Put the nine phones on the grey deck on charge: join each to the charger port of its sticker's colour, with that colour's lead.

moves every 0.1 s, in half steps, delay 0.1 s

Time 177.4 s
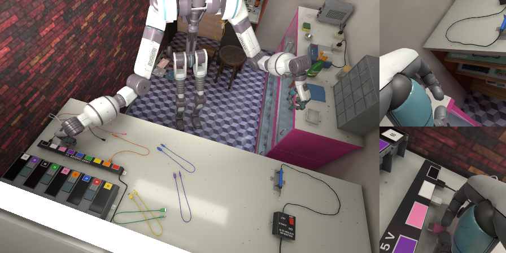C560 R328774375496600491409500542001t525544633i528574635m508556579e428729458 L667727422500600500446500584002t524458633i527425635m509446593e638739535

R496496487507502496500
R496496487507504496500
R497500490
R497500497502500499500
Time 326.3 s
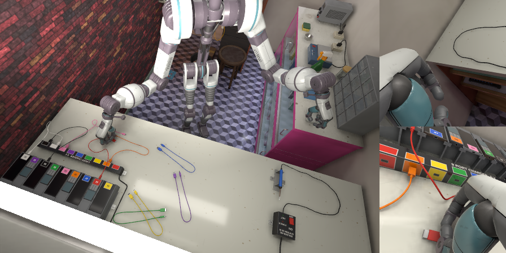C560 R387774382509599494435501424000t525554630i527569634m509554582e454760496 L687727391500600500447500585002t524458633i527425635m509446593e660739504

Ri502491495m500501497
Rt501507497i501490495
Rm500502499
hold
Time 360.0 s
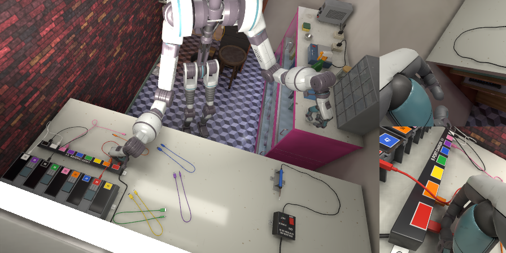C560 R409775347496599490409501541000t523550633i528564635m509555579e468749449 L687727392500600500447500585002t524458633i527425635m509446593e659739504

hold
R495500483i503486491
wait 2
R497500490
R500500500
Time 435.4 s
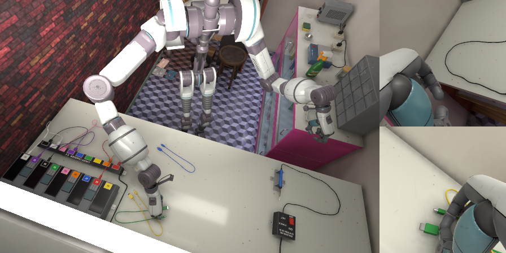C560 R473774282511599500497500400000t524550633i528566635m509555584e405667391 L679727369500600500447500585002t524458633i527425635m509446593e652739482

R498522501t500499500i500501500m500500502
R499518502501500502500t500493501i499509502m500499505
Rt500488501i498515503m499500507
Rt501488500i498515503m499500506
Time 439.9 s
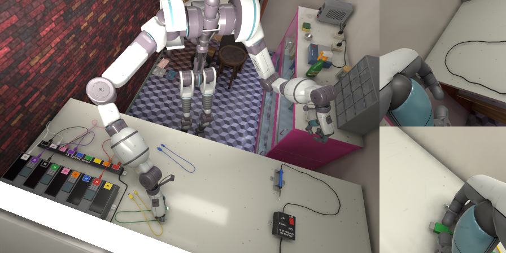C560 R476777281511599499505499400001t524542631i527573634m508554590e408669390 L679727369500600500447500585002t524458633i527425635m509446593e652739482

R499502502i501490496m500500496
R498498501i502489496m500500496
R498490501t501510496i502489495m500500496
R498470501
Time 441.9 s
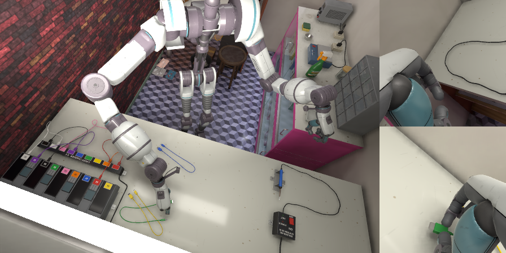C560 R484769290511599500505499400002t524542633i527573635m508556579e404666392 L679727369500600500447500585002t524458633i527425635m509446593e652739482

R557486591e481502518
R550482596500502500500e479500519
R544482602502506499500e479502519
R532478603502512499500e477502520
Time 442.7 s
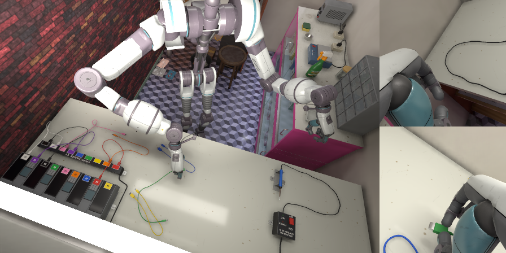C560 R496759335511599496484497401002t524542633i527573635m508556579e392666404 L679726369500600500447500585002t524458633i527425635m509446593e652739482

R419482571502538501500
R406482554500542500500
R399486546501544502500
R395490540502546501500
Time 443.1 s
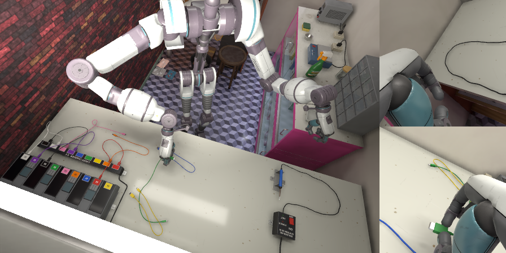C560 R480756347510599492459497409002t524542633i527573635m508556579e384665413 L679727369500600500447500585002t524458633i527425635m509446593e652739482

R394488537502548501500e463478551
R394490537501548502500e467476548
R393492533501550502500
R390494531501552502500
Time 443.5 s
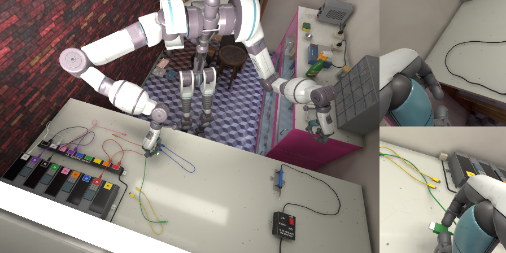C560 R458753355508599489431497428002t524542633i527573635m508556579e375660425 L679727369500600500447500585002t524458633i527425635m509446593e652739482

R389492528501552504500
R389496528501552504500
R391498525501550504500
R390500523501550502500
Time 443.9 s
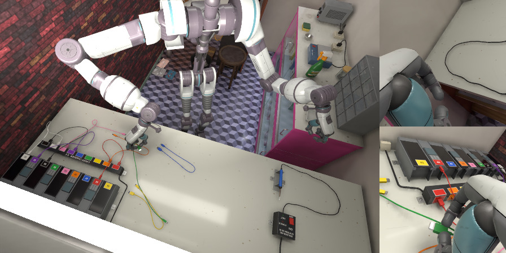C560 R434752361502599486409497459002t524542633i527573635m508556579e369657436 L679727369500600500447500585002t524458633i527425635m509446593e652739482

R389502521501550502500
R389504519501548502500
R391506519501544504500
R393512518501542504500
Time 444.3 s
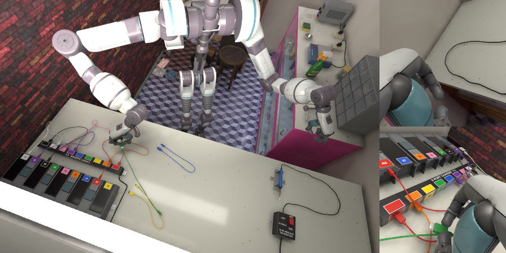C560 R411752365497599486400496493002t524542633i527573635m508556579e365653445 L679727369500600500447500585002t524458633i527425635m509446593e652739482

R393520514501540502500
R394530509501536502500
R397538504501532502500
R407548497501528502500
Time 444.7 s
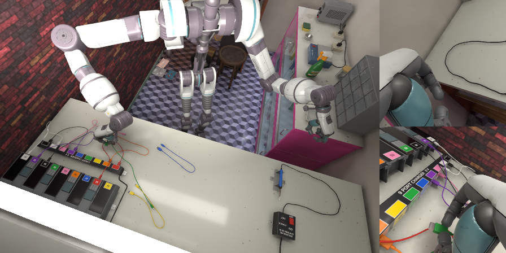C560 R387758368492599488403495522002t524542633i527573635m508556579e363650451 L679727369500600500447500585002t524458633i527425635m509446593e652739482

R419554487501524502500
R437554479501516502500
R454548474499510502500
R472540477
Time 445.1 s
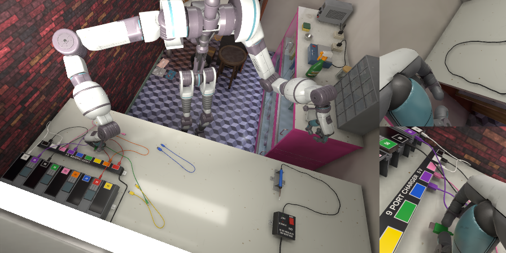C560 R371769365490599490407495537002t524542633i527573635m508556579e364653448 L679727369500600500447500585002t524458633i527425635m509446593e652739482

R483528480e509508476
R495514489
hold
hold
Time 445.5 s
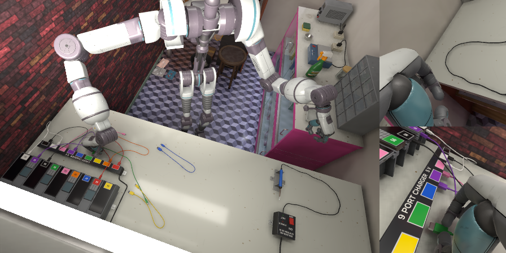C560 R368774361489599489408494538002t524542633i527573635m508556579e366655443 L679726369500600500447500585002t524458633i527425635m509446593e652739482

R502500499
hold
hold
hold
R501500498
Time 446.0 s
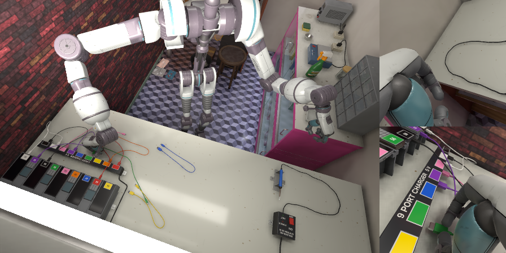C560 R368774361489599489408494538002t524542633i527573635m508556579e366655443 L679727369500600500447500585002t524458633i527425635m509446593e652739482

hold
hold
hold
R496500495499500498500
R495500491501502496500
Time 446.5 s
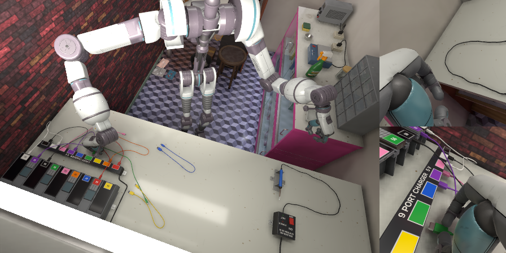C560 R368774361489599489407494537002t524542633i527573635m508556579e366655443 L679727369500600500447500585002t524458633i527425635m509446593e652739482

R495500491
R498500492
hold
hold
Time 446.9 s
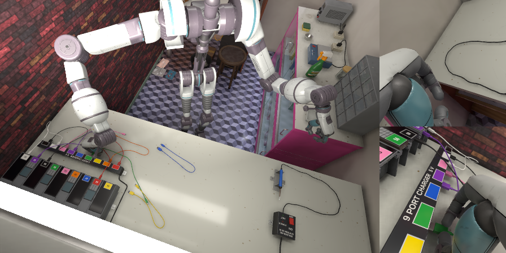C560 R367774359491599490408496538002t524542633i527573635m508556579e366655442 L679727369500600500447500585002t524458633i527425635m509446593e652739482

hold
hold
hold
R498500501
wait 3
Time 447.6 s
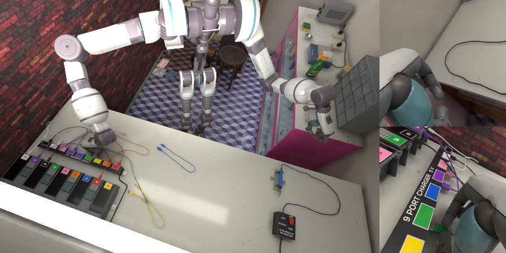C560 R367774359491599490408496538002t524542633i527573635m508556579e366655442 L679727369500600500447500585002t524458633i527425635m509446593e652739482

R500498500
R500498500498500501500
R499500498
R499500496
R499500496
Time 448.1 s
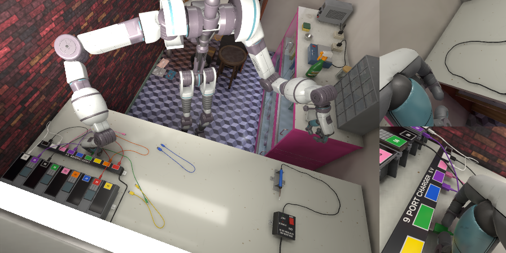C560 R367774359491599489408496538002t524542633i527573635m508556579e366655442 L679727369500600500447500585002t524458633i527425635m509446593e652739482

R498500494t501510496i502488494m500500499
hold
hold
hold
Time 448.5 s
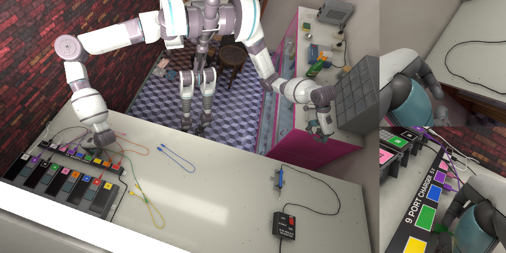C560 R367774358491599489408496538002t524542633i527573635m509556578e367656442 L679727369500600500447500585002t524458633i527425635m509446593e652739482

hold
R499500496501498502500
R498500494501498504500t503516493i504484490m500500501
R500500492t503520490i504480487
R498500488t504521490i502478486
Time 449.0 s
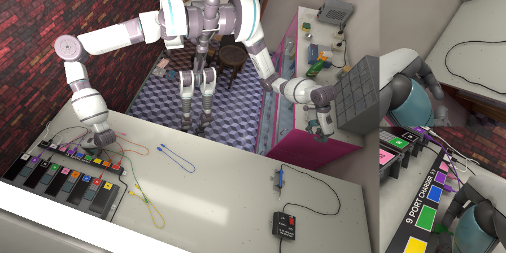C560 R367773358489599489408494538001t524543633i533572635m509556579e367656441 L679727369500600500447500585002t524458633i527425635m509446593e652739482

R500500487
R499502490
R498502488t507522489
R498502488
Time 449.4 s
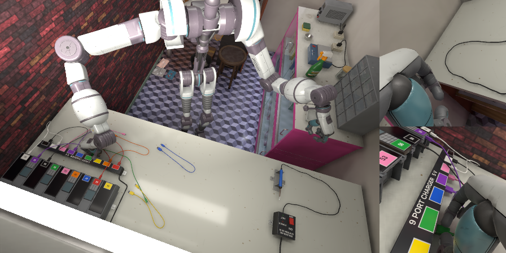C560 R366773357489599489408494538001t521543633i527573636m508556579e367656441 L679727369500600500447500585002t524458633i527425635m509446593e652739482

R498502488
hold
hold
hold
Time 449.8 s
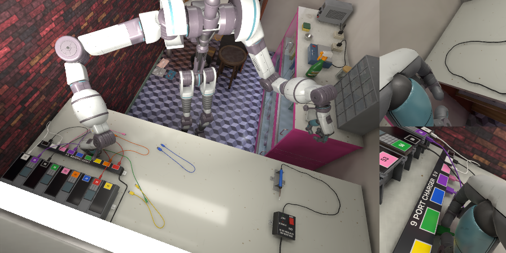C560 R366773356489599489408494538001t520543633i527573636m508556579e367656440 L679727369500600500447500585002t524458633i527425635m509446593e652739482

R501502498t509520489i504479487m500500499
R501498504500500500500t507515493i503484491
Rt502505498i501494497m501500500
Rt498500500i499500500m500500501
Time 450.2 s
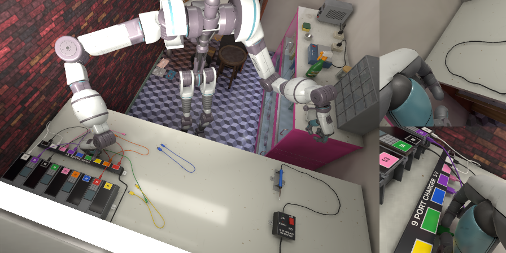C560 R366773356489599489408494538001t523543634i528573636m509556578e367656441 L679727369500600500447500585002t524458633i527425635m509446593e652739482

Ri499501500
Rt498499500i499502500
Rt499499500
Rt500497500i500503500
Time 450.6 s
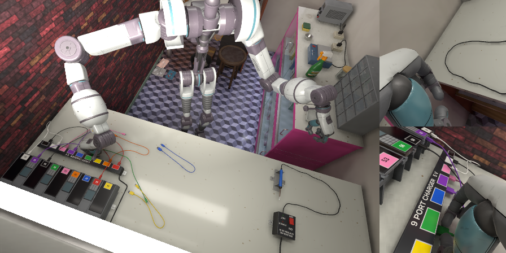C560 R366773356489599489408494538003t520542634i527574636m509556579e367656441 L679727369500600500447500585002t524458633i527425635m509446593e652739482

Rt500497499i500502500
hold
Rt502500500m500499506
R499500502499500498500t503501500m500500507
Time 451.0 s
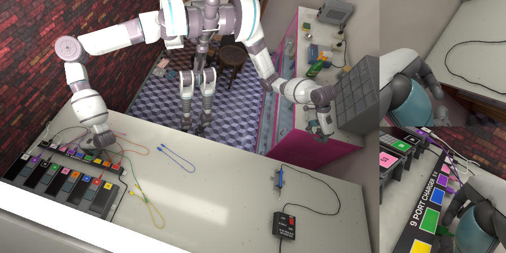C560 R366773356489599489408494538007t520539633i527577636m509556580e367656441 L679727369500600500447500585002t524458633i527425635m509446593e652739482

R501500510501504491500m500500507
R504502520502506485500t502501500i500499499m500500507
R508506525501504489500m500499506
R508508525501502496500
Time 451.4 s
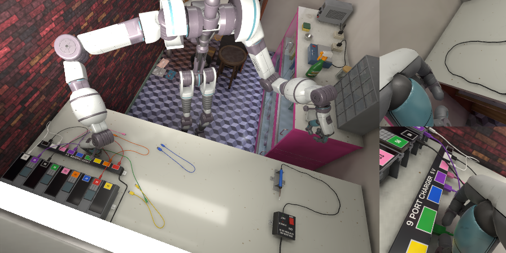C560 R367773358495599490408499540005t523540633i527576636m509555588e366655443 L679727369500600500447500585002t524458633i527425635m509446593e652739482

R505506515
Rm500500501
hold
Rt501501500i500499500
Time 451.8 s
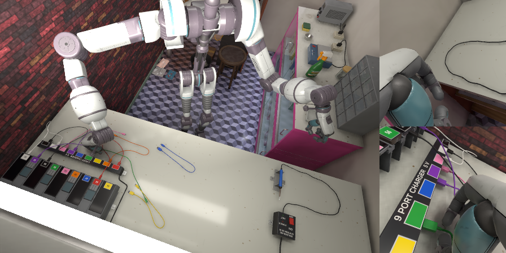C560 R368774362496599490409501541004t523540633i527576635m509554592e365654445 L679727369500600500447500585002t524458633i527425635m509446593e652739482

Rt500505500i500495500
Rt500505500
Rt500504500i500495500
Rt500503500i500495500
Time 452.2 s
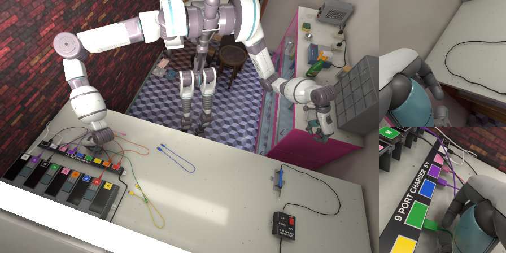C560 R368774362496599490409501541000t524544633i527572635m509554592e365654445 L679727369500600500447500585002t524458633i527425635m509446593e652739482

Rt500503500i500495500
Rt500504500i500495500
Rt501504500i501495500
Rt500505500i501495499
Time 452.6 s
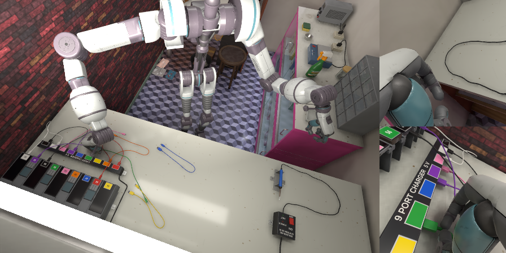C560 R368774362496599490409501541000t524547634i527567636m509554592e365654445 L679727369500600500447500585002t524458633i527425635m509446593e652739482

Rt500502499i500499499
Rt501506496i501494496m500500499
Rt501511493i502489493m500499496
Rt502515492i503485491
R499496498i503487492m500500496
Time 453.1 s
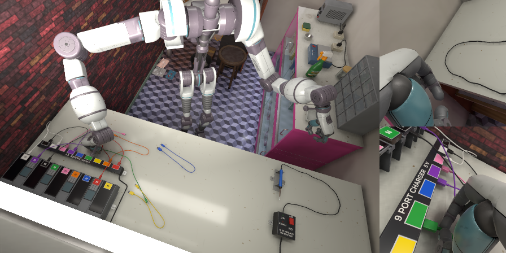C560 R368774362496599490409501541000t524549633i528565635m509554591e365654445 L679727369500600500447500585002t524458633i527425635m509446593e652739482

R499494498m500500496
R501496496m500500496
R500502492m500500496
R499502490m500500496
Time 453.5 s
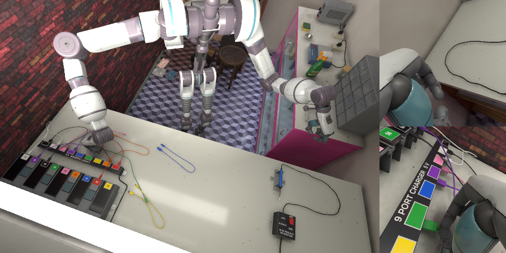C560 R368774362496599490409501541000t524550633i528564635m509554586e365654445 L679727369500600500447500585002t524458633i527425635m509446593e652739482

R498500488m500500496
R498500486m500500496
R497502484m500501497
R497500482
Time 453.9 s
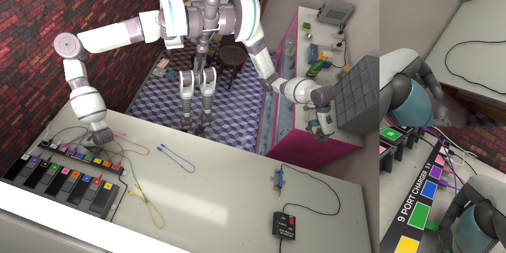C560 R368774361496599490409500541000t524550633i528564635m509554581e366655444 L679727369500600500447500585002t524458633i527425635m509446593e652739482

R497500482m500502499
hold
hold
Ri503487492
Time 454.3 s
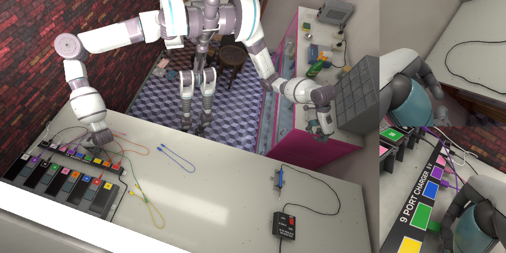C560 R368774360496599490409500541000t523550633i528564635m509556578e366655443 L679726369500600500447500585002t524458633i527425635m509446593e652739482

hold
R498500486
R498500494
R501500502
R501500502t503507495i502493495m500499503
Rt502496499i500505499m500499507
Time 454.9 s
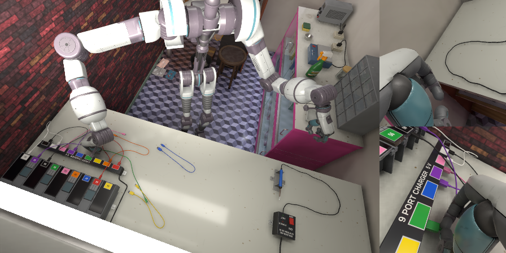C560 R368774361496599490409501541000t523550633i528564635m509556578e366655444 L679726369500600500447500585002t524458633i527425635m509446593e652739482

R499498498t501489501i498513500m500497511
Rt501488501i497514501m500498510
Rt501491501i498510501m500500507
Rt500497500i499503500
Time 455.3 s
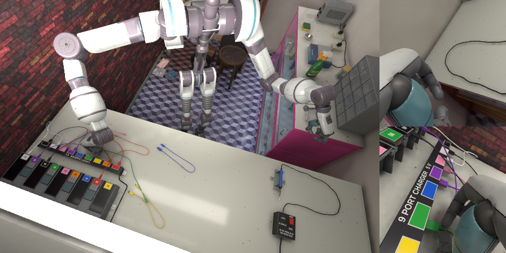C560 R368774361496599490409501541005t524540633i526577635m509553591e366654444 L679727369500600500447500585002t524458633i527425635m509446593e652739482

hold
R500496500i500499500
R502476501
R509450503500498500500
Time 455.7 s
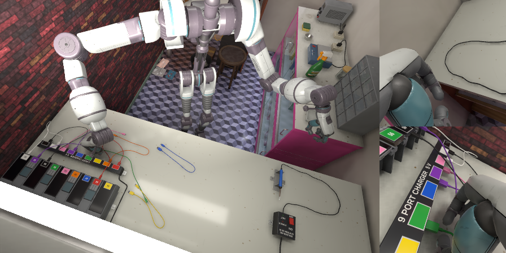C560 R368774361496599490409501541008t524538633i526579635m509554592e366654444 L679727369500600500447500585002t524458633i527425635m509446593e652739482

R528424504500490500500
R553414503500478500500t500501500i500498500
R588426500502468499500t501500500i500499500
R616450498502462499500t501504499i501496499m500500499
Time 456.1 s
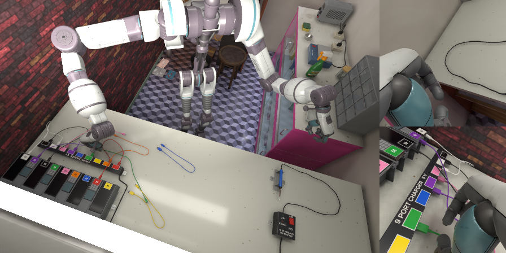C560 R376757362497599490405500530007t524539633i526577635m509554592e363649452 L679727369500600500447500585002t524458633i527425635m509446593e652739482

R634470494504456499500t500501500i500499500m500500501
R638478493504450499500i500499500m500500501
R637480496502444499500t500505498i501495498m500500498
R635480498502440499500t499500500i500499500m499500500
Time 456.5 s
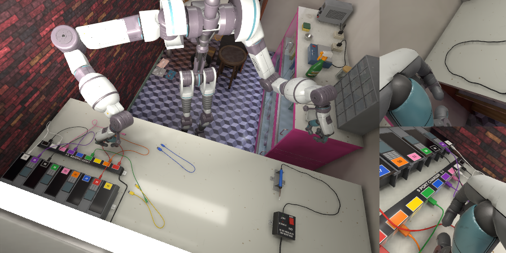C560 R401751361500600491400500502004t524540633i527576635m509554593e364650448 L679727369500600500447500585002t524458633i527425635m509446593e652739482

R637478498504438499500t500501500i500499500e512508465
R637480496504436499500t500499501i500502501m500500501
R642478494502430499500i500501501
R639480497502428499500
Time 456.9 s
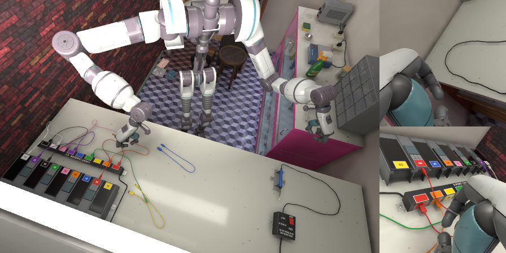C560 R430746361503600494410500457002t524542633i527574635m508554593e367653441 L679727369500600500447500585002t524458633i527425635m509446593e652739482

R635478496502430499500
R635478496502430499500e525510451
R637478496502430499500e527508446
R639480495502430499500e532510442
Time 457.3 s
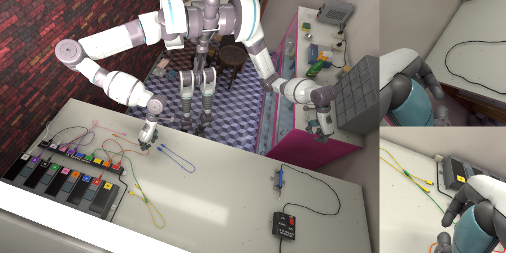C560 R459741360503600497443500418002t524542633i527575635m509554593e371656431 L679727369500600500447500585002t524458633i527425635m509446593e652739482

R639480495500432500500e538510438
R637478496500434500500e544508432
R637478496500438500500e551508426
R637480496502440499500e560508423
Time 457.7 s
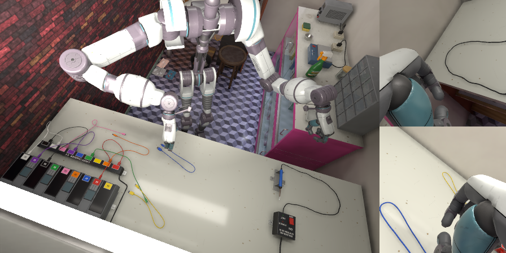C560 R489736360502600499490500400002t524542633i527575635m509554593e380658417 L679727369500600500447500585002t524458633i527425635m509446593e652739482

R639478495500444500500e568504421
R637478496500450500500e575502418
R629482496500458500500e579502424
R618482495499466498500e579500430
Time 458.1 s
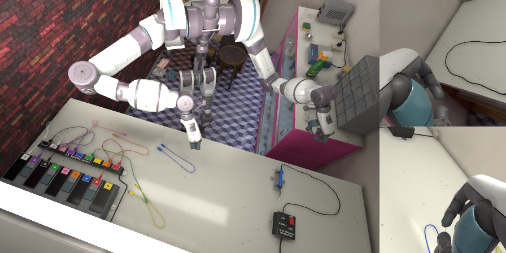C560 R518731360500600500531500405002t524542633i527575635m509554593e395659399 L679727369500600500447500585002t524458633i527425635m509446593e652739482

R601482496499474498500e570498443
R581490498502482499500e561502454
R562488498499488498500e548500466
R544494499499494498500e535500477
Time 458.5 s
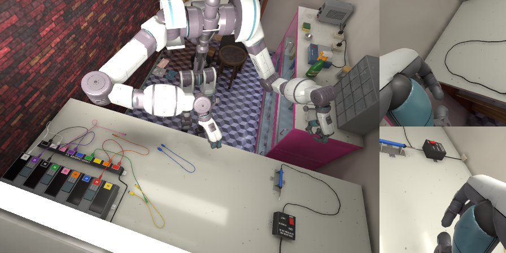C560 R540728359499600500550500414002t524542633i527575635m509554593e411659386 L679727369500600500447500585002t524458633i527425635m509446593e652739482

R523498499
hold
hold
hold
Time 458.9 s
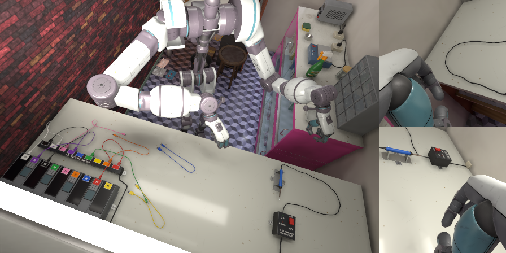C560 R546727359500600500553500415002t524542633i527575635m509554593e416659383 L679727369500600500447500585002t524458633i527425635m509446593e652739482

hold
Re495526506
Re495552512
Re496564516
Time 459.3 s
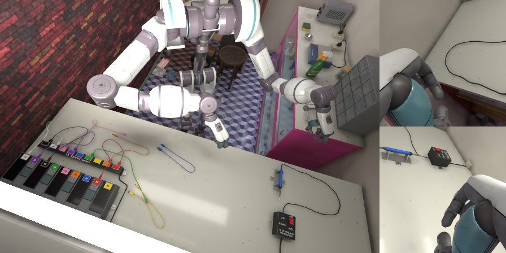C560 R546727359500600500553500415002t524542633i527575635m509554593e416661383 L679727369500600500447500585002t524458633i527425635m509446593e652739482

Re497564518
R500500500500498500500e499564517
R500502500e503566518
Re505564517
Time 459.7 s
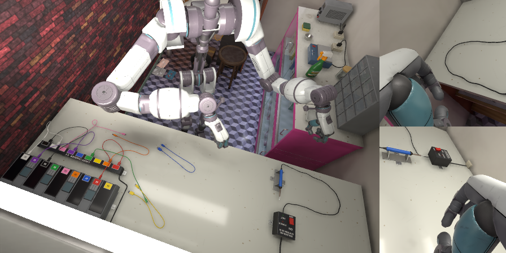C560 R546727359500600500553500415002t524542633i527575635m509554593e415674387 L679727369500600500447500585002t524458633i527425635m509446593e652739482

Re508564519
Re511564522
Re513564523
Re516564524
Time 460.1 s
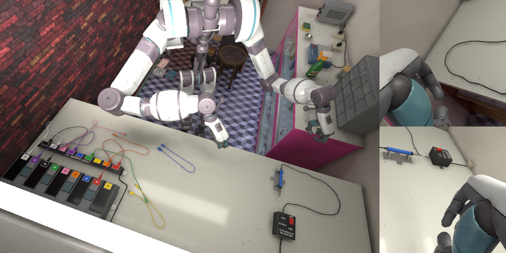C560 R546727359500600501553500415002t524542633i527575635m509554593e416688391 L679727369500600500447500585002t524458633i527425635m509446593e652739482

Re520568523
Re522566525
Re525566528
Re530564529
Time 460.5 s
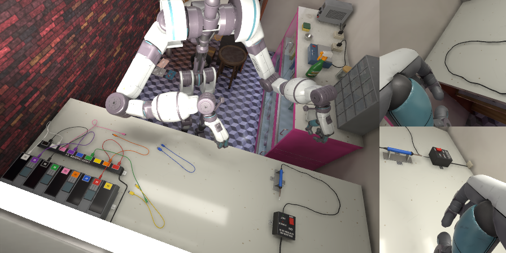C560 R546727359500600501553500415002t524542633i527575635m509554593e420702396 L679727369500600500447500585002t524458633i527425635m509446593e652739482

Re532566530
Re537566531
Re539564532
Re543562533
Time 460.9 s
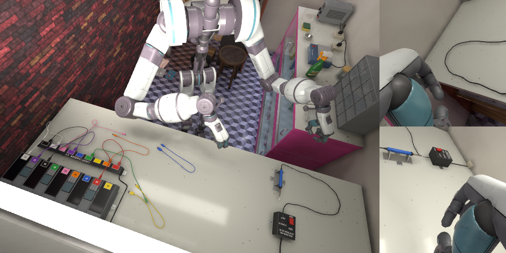C560 R546727359501600501553500415002t524542633i527575635m509554593e426717403 L679727369500600500447500585002t524458633i527425635m509446593e652739482

Re547562536
Re551560537
Re553556538
Re558556539
